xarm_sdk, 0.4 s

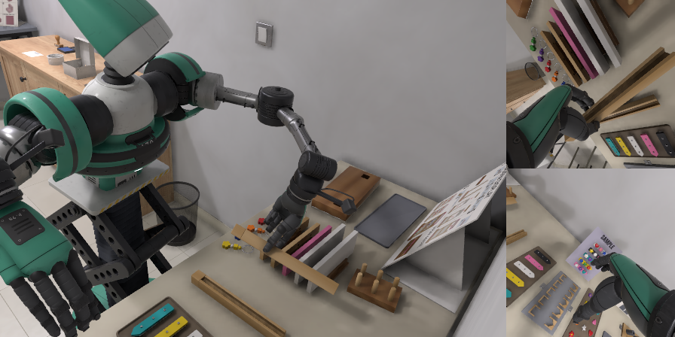R 415 -435 316, 0 0 -100, 100 0 0, 96, tips 15 -12 123, 21 106 124, 4 106 125, -13 107 122, -28 104 102. L 514 -17 134, -25 -74 -62, 18 -67 72, 20, tips 15 -29 124, 24 -65 125, 6 -64 125, -10 -43 56, -22 -41 51. Base. Camera 793 -609 738, -42 74 -52, 85 53 6
right.set_servo_cartesian([415.3, -435.4, 315.9, -180.0, -0.1, 90.0])
right.set_gripper_position(850)
right.move_thumb(14.9, -12.0, 123.1)
right.move_index(21.1, 105.6, 124.2)
right.move_middle(4.0, 106.3, 125.3)
right.move_ring(-12.5, 106.7, 121.6)
right.move_little(-28.1, 104.4, 102.2)
left.set_servo_cartesian([513.7, -17.2, 134.0, 130.7, 17.4, -4.3])
left.set_gripper_position(179)
left.move_thumb(15.3, -29.3, 124.0)
left.move_index(23.8, -64.7, 125.2)
left.move_middle(6.2, -64.5, 124.7)
left.move_ring(-9.7, -43.2, 55.8)
left.move_little(-21.7, -41.3, 51.1)
base.move(0.0, 0.0, 0.0)

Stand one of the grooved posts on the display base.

right.set_servo_cartesian([414.9, -435.3, 316.2, -180.0, 0.0, 90.0])
left.set_servo_cartesian([561.8, 30.1, 181.0, 108.8, 9.4, -8.6])
left.set_gripper_position(48)
left.move_thumb(17.3, -54.3, 115.1)
left.move_index(21.9, -51.9, 121.0)
left.move_middle(5.9, -53.1, 120.0)
left.move_ring(-9.8, -42.8, 55.9)
left.move_little(-21.3, -41.3, 51.1)
base.move(0.1, -0.1, 0.0)
